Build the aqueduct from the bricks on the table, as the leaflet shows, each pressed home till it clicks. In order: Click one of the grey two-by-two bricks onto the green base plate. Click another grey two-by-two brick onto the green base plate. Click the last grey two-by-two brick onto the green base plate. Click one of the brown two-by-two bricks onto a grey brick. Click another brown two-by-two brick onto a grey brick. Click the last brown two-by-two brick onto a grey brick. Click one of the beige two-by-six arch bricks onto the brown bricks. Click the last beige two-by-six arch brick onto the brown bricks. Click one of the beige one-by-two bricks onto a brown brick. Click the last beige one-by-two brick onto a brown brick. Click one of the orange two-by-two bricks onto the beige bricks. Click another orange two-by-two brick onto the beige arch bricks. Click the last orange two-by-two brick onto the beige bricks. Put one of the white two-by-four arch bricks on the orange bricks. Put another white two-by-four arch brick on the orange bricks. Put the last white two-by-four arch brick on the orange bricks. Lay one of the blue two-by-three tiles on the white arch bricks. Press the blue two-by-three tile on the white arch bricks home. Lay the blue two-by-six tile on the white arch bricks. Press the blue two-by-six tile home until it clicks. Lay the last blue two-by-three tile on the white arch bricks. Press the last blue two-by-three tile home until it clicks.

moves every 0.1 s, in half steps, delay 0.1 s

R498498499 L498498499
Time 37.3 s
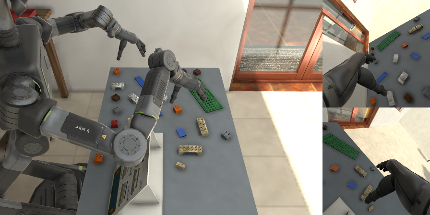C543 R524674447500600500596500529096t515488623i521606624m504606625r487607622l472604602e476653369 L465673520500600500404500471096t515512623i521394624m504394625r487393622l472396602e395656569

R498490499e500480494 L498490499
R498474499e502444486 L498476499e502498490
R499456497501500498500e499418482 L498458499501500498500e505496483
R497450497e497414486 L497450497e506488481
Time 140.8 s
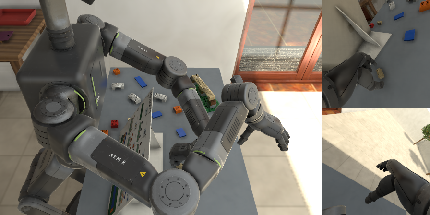C543 R574660382500600500600500501096t515488623i521606624m504606625r487607622l472604602e505626317 L518725407500600500589500454031t515486625i515422625m506457574r490460566l478461559e508652457

L497514503t501487498i501513498m500500498r500500498l501499498
Lt500499500i500502500m500500501r501500500l501500500e494510497
Li500501500m500500501r500500501
L499498501t500502501i500496501
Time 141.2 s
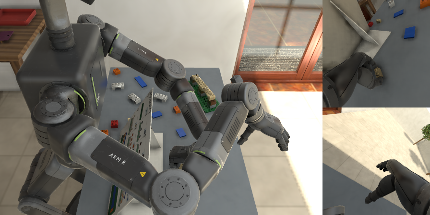C543 R574660382500600500600500501096t515488623i521606624m504606625r487607622l472604602e505626317 L518728407500600500589500454022t515479624i515429625m506457574r490460565l479461559e507654456

Lt500498500i500502500l500500501
Lt500492500i500508500
Lt500487500i500512500
Lt500491499i500507499m500500499r500500499l500500499
Lt501482495i502516495m500500497r500500497l500500498
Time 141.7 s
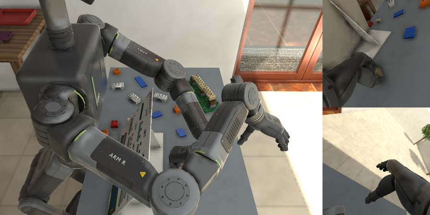C543 R574660382500600500600500501096t515488623i521606624m504606625r487607622l472604602e505626317 L518727407500600500589500454016t515475625i515432626m506457574r490460566l479461560e507654456

L499498501t503472489i504527489l501500497
Lt503470488i505529488m500500497r500500497
Lt504468488i506531487m500500497r500500497l501499497
L499500501t503469489m500500497r500500497
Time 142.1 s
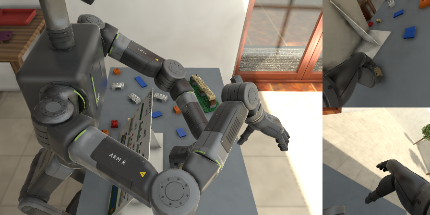C543 R574661382500600500600500501096t515488623i521606624m504606625r487607622l472604602e505626317 L518727407500600500589500454014t515473624i515433625m507456571r490460563l479461557e507654456

Lm500500497r500500497l500500498
Lm500500497r500500497l500500498
hold
Lm500500497r500499497l500499498
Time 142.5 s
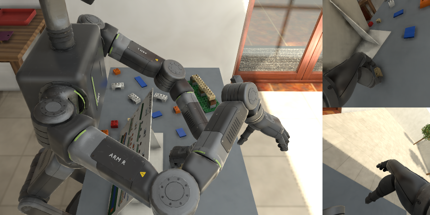C543 R574660382500600500600500501096t515488623i521606624m504606625r487607622l472604602e505626317 L518728407500600500589500454014t515474624i515433625m507456566r490460559l479460553e507654456

Ll502502501
hold
hold
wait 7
L497470503
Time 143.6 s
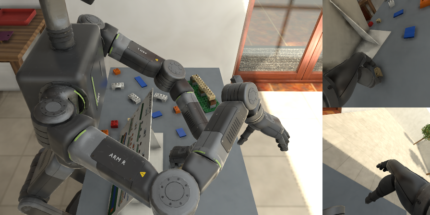C543 R574660382500600500600500501096t515488623i521606624m504606625r487607622l472604602e505626317 L518728407500600500589500454014t515474624i515433625m507456564r490459557l480462554e507654456

L499444507500496500500
L504446530500476500500
L510464555500452500500
L511476571499440501500
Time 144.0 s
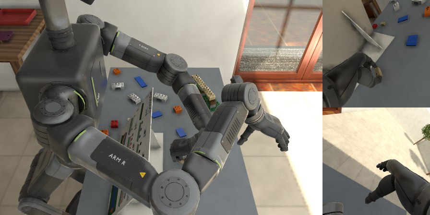C543 R574660382500600500600500501096t515488623i521606624m504606625r487607622l472604602e505626317 L519718413501600500595500470014t515473624i515433625m507456564r490459557l480462554e509652468

L511482576499438501500e498500612
L511486576500438500500e491498610
L513488575500436500500e483498607
L513490575499436501500
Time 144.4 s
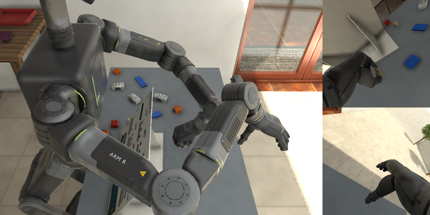C543 R574661382500600500600500501096t515488623i521606624m504606625r487607622l472604602e505626317 L521715427501600500600499510014t515473624i515433625m507456564r490459557l480462554e509651486

L513488575500438500500
L511490576500438500500
L513490575500440500500
L514490576500440500500
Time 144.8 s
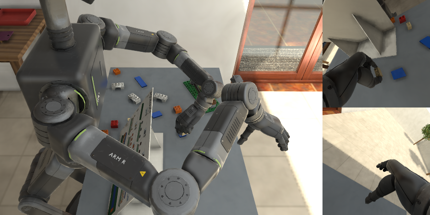C543 R574660382500600500600500501096t515488623i521606624m504606625r487607622l472604602e505626317 L525713444500600500582500558014t515473624i515433625m507456564r490459557l480462554e498651513

L513490575500438500500e449484585
L513490575500438500500e445480580
L511490574500438500500e440482573
L513492575500438500500e436482566
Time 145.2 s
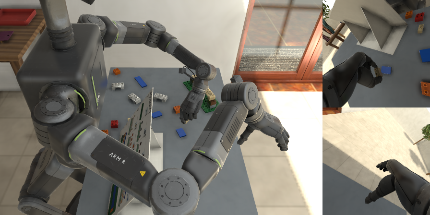C543 R574660382500600500600500501096t515488623i521606624m504606625r487607622l472604602e505626317 L527712460500600501548500588014t515473624i515433625m507456564r490459557l480462554e486648530

L513492575500438500500e436478561
L511490574500440500500
L513490572500440500500
L513492572500440500500
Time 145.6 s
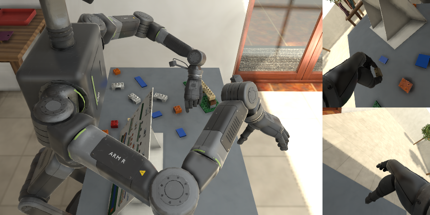C543 R574660382500600500600500501096t515488623i521606624m504606625r487607622l472604602e505626317 L530710474499600500510500599014t515473624i515433625m507456564r490459557l480462554e476644539

L513492575500438500500
L511490574501438499500
L511490574501438499500
L513490572499440499500
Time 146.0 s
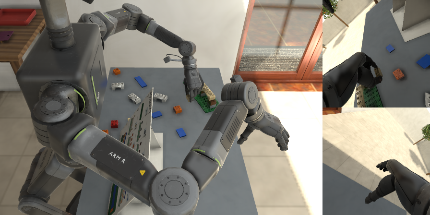C543 R574660382500600500600500501096t515488623i521606624m504606625r487607622l472604602e505626317 L533709492499600500460499592014t515473624i515433625m507456564r490459557l480462554e461637549

L513492572499438499500
L513492572501438499500
L513492572503438500500
L511492571500440500500
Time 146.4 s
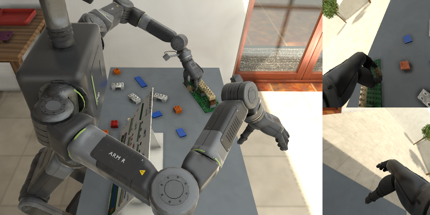C543 R574660382500600500600500501096t515488623i521606624m504606625r487607622l472604602e505626317 L536707508499600500424499565014t515473624i515433625m507456564r490459557l480462554e452631552

L511492574500438500500
L511492574500438500500
L511492571501438499500
L513492572501438499500
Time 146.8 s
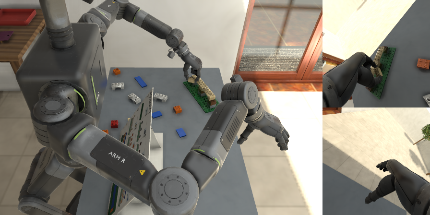C543 R574660382500600500600500501096t515488623i521606624m504606625r487607622l472604602e505626317 L538707522499600499405499530014t515473624i515433625m507456564r490459557l480462554e448628553

L514492571500438500500
L513496572500438500500
L513502569500438500500
L510514552501448499500
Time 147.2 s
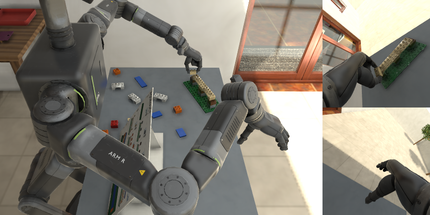C543 R574660382500600500600500501096t515488623i521606624m504606625r487607622l472604602e505626317 L541706538500600499401499485014t515473624i515433625m507456564r490459557l480462554e446627554

L506530534503462500500
L501538516501480501500e520516494
L499534504e516510496
L499518499
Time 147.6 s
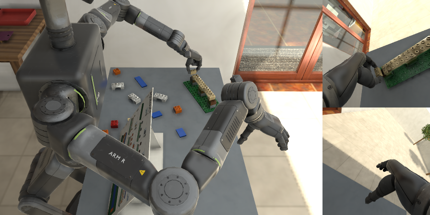C543 R574661382500600500600500501096t515488623i521606624m504606625r487607622l472604602e505626317 L542714545499600499407499463014t515473624i515433625m507456564r490459557l480462554e450631553

hold
L497498497
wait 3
L499496496
hold
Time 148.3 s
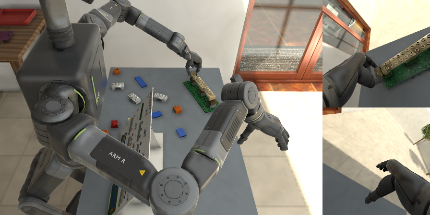C543 R574660382500600500600500501096t515488623i521606624m504606625r487607622l472604602e505626317 L542715544499600499407499463014t515473624i515433625m507456564r490459557l480462554e450631553

L499496496
hold
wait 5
L500498497
L503498494503498500500
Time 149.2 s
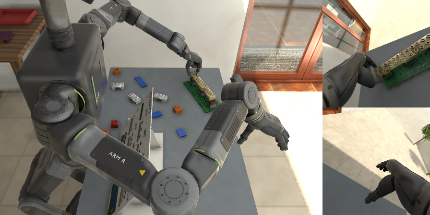C543 R574660382500600500600500501096t515488623i521606624m504606625r487607622l472604602e505626317 L542714544499600499407499463014t515473624i515433625m507456564r490459557l480462554e450631553

L503498494
L503498494504500501500
L501498496
L499498496500500500500
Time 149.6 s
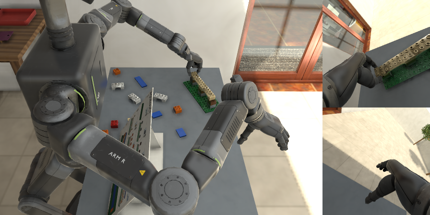C543 R574660382500600500600500501096t515488623i521606624m504606625r487607622l472604602e505626317 L543715543499600501407499462014t515473624i515433625m507456564r490459557l480462554e451632552

L497500497
L499502499
L499506499
L499508499
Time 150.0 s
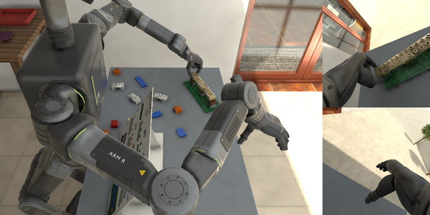C543 R574660382500600500600500501096t515488623i521606624m504606625r487607622l472604602e505626317 L543715543499600501407499462014t515473624i515433625m507456564r490459557l480462554e452632552

L497508497
L497508497
L497508500
hold
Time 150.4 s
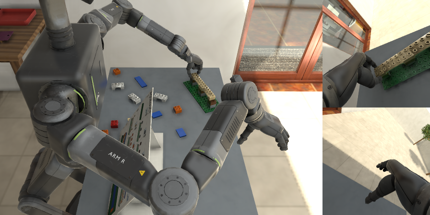C543 R574660382500600500600500501096t515488623i521606624m504606625r487607622l472604602e505626317 L543717543499600501407500462014t515474624i515434625m507456564r490459557l480462554e452633552

hold
L499500499t502484496i503516495l499500500
L499496499t500501500i500501500l500500501
L499494499i500499500l501500500
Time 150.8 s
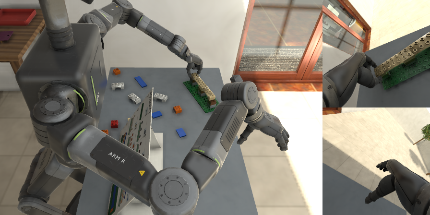C543 R574660382500600500600500501096t515488623i521606624m504606625r487607622l472604602e505626317 L543717543499600501407499462014t515474624i515433625m507456564r490459557l479462554e452633552

Lt500501500i500499500l501500500
Lt500501500i500498500
Lt500502500i500498500
Lt500509500i500492500m500500504r500500503l500500501
Lt500512500i500487500m500500506r500501504l500500502
Lt500513500i500486500m500500506r500502504l500499504
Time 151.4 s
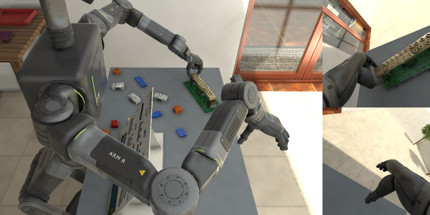C543 R574660382500600500600500501096t515488623i521606624m504606625r487607622l472604602e505626317 L543716543499600501407499462025t514481625i515426625m507457566r490459559l479462555e452633552

L499494499i500492500m500500505r500500505
L496470499m500500504
L496444501t501501500r500499503l500500501
L490426510l500500501
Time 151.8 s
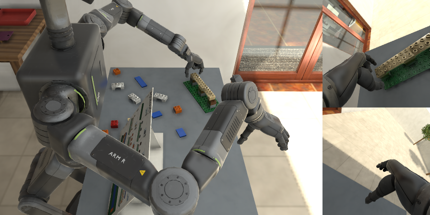C543 R574660382500600500600500501096t515488623i521606624m504606625r487607622l472604602e505626317 L543713543499600501407499462041t514492625i515415626m507457573r490460564l479461558e450631553

L483428520499500499500r500500502
L483452517l500499501
L489482511499500499500
hold
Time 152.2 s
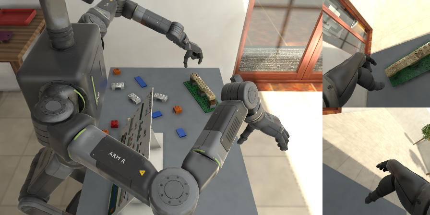C543 R574660382500600500600500501096t515488623i521606624m504606625r487607622l472604602e505626317 L540701546500600501407500462041t515492625i515415626m507457574r490460566l478461559e445625554

hold
hold
hold
R497496497 L499496499
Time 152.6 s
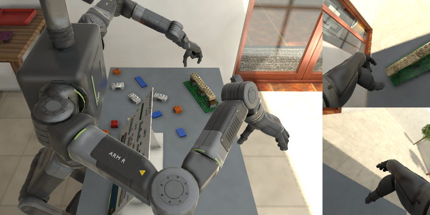C543 R574660382500600500600500501096t515488623i521606624m504606625r487607622l472604602e505626317 L540701547500600500407500462041t515492625i515415626m507457574r490460566l478461559e445625554

R497486497e500482500 L499486499e497492500
R497470497e497460500 L499468499e494482500
R499454499e497444500 L499454499e493472499
R499450499e497442500 L497452497e493468499
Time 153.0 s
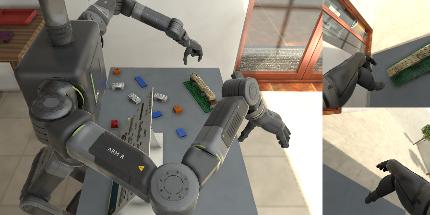C543 R574656382500600500600500501096t515488623i521606624m504606625r487607622l472604602e504622317 L540697547500600500407500462041t515492625i515415626m507457574r490460566l478461559e444624554

R499456499e499446501 L497456497e496470499
R497470497e497458500 L499468499e496478499
R497486497e499476499 L499484499e496492499
Le494502500
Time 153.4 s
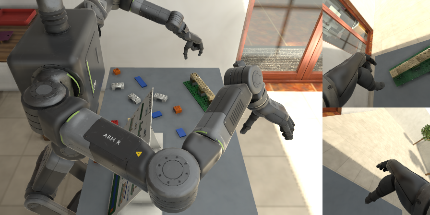C543 R574648382500600500600500501096t515488623i521606624m504606625r487607622l472604602e504611317 L540689547500600500407500462041t515492625i515415626m507457574r490460566l478461559e443617554

hold
hold
hold
B499500499
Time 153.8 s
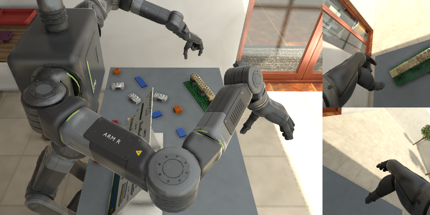C543 R574648382500600500600500501096t515488623i521606624m504606625r487607622l472604602e504610317 L540690547500600500407500462041t515492625i515415626m507457574r490460566l478461559e443618554

R500498497 B491499493
B477497481
B462495469
B453494462
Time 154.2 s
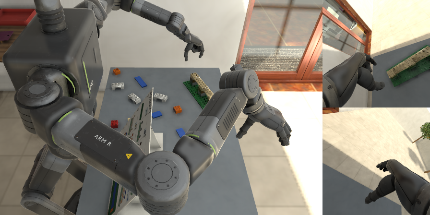C543 R568649376499600499600501497096t515488623i521606624m504606625r487607622l472604602e496610314 L540690542499600500406499466041t515492625i515415626m507457574r490460566l478461559e442617553

B451494461
B456495465
B467497474
B484499486
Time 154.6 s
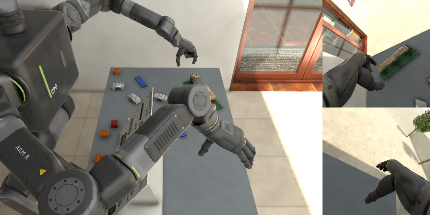C543 R538647358501600500599499486096t515488623i521606624m504606625r487607622l472604602e464610305 L530688527500600501403501477041t515492625i515415626m507457574r490460566l478461559e437617549

hold
hold
hold
hold
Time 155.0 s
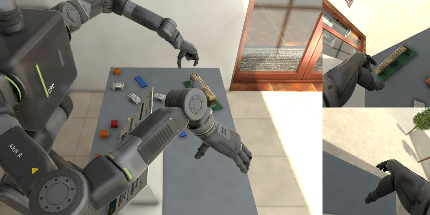C543 R539649358499600500599501485096t515488623i521606624m504606625r487607622l472604602e458610305 L532690526499600500402499478041t515492625i515415626m507457574r490460566l478461559e437618548

hold
hold
hold
hold
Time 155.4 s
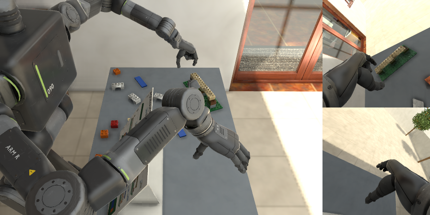C543 R537648357500600500599500485096t515488623i521606624m504606625r487607622l472604602e457610304 L530689526500600500402500478041t515492625i515415626m507457574r490460566l478461559e436618548

hold
hold
L478494482500502500500
L457496467
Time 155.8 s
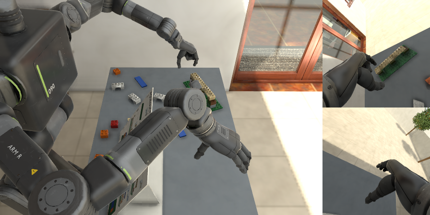C543 R538649357500600500599500485096t515488623i521606624m504606625r487607622l472604602e458610305 L531690525500600500402500478041t515492625i515415626m507457574r490460566l478461559e436618548

L439506451500502500500
L429518441500504500500
R498498499 L422526437
L422528437500504500500
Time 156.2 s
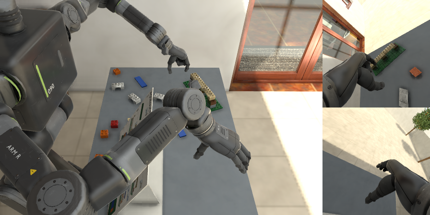C543 R537648357500600500599500485096t515488623i521606624m504606625r487607622l472604602e458610304 L518692515500600501402500480041t515492625i515415626m507457574r490460566l478461559e433613549

L422528437
L422528437500504500500
L422530437
L422532437499504502500
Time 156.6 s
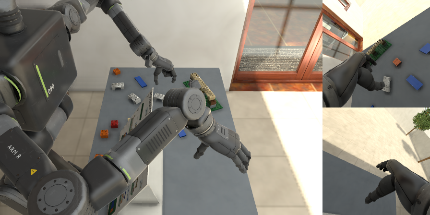C543 R538648357500600500599500485096t515488623i521606624m504606625r487607622l472604602e458610305 L502699501500600501402501483041t515492625i515415626m507457574r490460566l478461559e431612550

L425532436
L425532436500504500500
L424534438500504500500
L426534439
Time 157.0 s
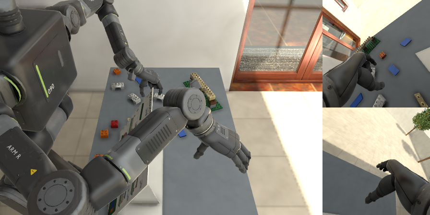C543 R538648357500600500599500485096t515488623i521606624m504606625r487607622l472604602e458610305 L484707487500600500401500485041t515492625i515415626m507457574r490460566l478461559e431623548

L424534438500502500500
L426536439500504500500
L432536444
L443536452500504500500
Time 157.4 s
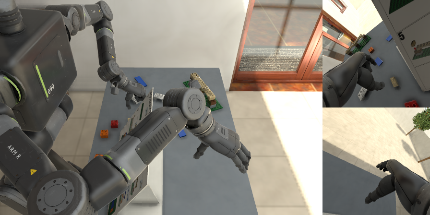C543 R537648357500600500599500485096t515488623i521606624m504606625r487607622l472604602e458610305 L470714474501600500401501487041t515492625i515415626m507457574r490460566l478461559e429639544

L462536470e492542480
L481532486e499524487
L495518496e499512494
hold
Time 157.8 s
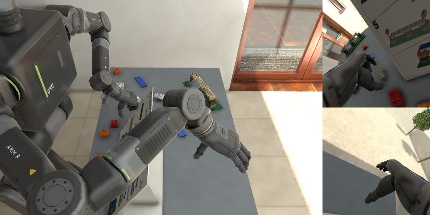C543 R537648357500600500599500485096t515488623i521606624m504606625r487607622l472604602e458610305 L464721470501600500401501489041t515492625i515415626m507457574r490460566l478461559e427645541

L500500500
hold
L498500499t500499500i501502500
L499512502500502503500t500493500i501508500
L499524504t500489500i500511500
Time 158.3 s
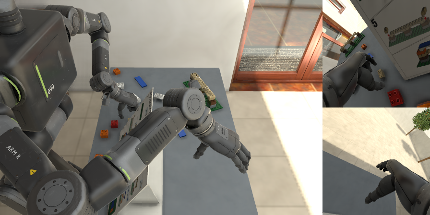C543 R537648357500600500599500485096t515488623i521606624m504606625r487607622l472604602e458610305 L464722470500600500401500489037t515490625i515418626m507457574r490460566l478461559e427646541

L499528502t500498500i500502500
L497526500t500488498i501512498m500500499r500500498l501500499
L498514499t500499500i500502500m499500501r499500500l501500500
Lt500497500
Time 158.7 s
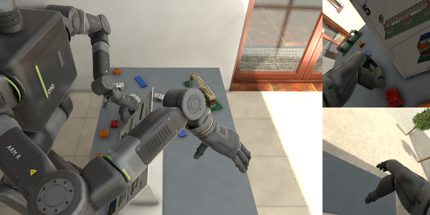C543 R537648357500600500599500485096t515488623i521606624m504606625r487607622l472604602e458610305 L464727471499600500401499489021t515479624i516429625m506457573r490460566l479461559e427648540

Lt500492499i500507499m500500499r500500499l500500499
Lt500499500i500499500m501500500r501500500l500500501
Lt500502500m500500501l500500501
Li499495501m500500501r500500501l500500501
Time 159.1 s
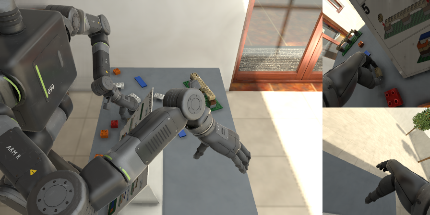C543 R537648357500600500599500485096t515488623i521606624m504606625r487607622l472604602e458610305 L464727471499600500401499489021t515478624i516428625m507457574r491460566l479461560e427648540

L500500500
hold
hold
L500498500
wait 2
Lt500494500i500507499
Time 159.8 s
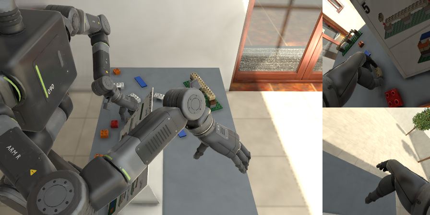C543 R537648357500600500599500485096t515488623i521606624m504606625r487607622l472604602e458610305 L465728471499600500401499489024t515480624i515426626m506457574r490460566l479461560e427647540

Lt500489500i501513499
Lt500491500i501509500
L498500499t500493498i501508498m500500499r500500499l500500499
Lt502482494i503518493m500500497r500500497l500500497
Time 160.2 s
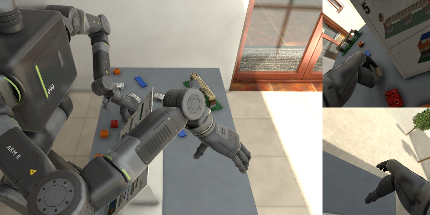C543 R537648357500600500599500485096t515488623i521606624m504606625r487607622l472604602e458610305 L465727471499600500401500489015t515475625i515432626m507457574r490460566l479461560e427647540

Lt503471489i505528488l501500497
Lm500500497r500500497
Lt503471490i501528489m500500497r500500497l501499497
Lt506472490m500500497l501501497
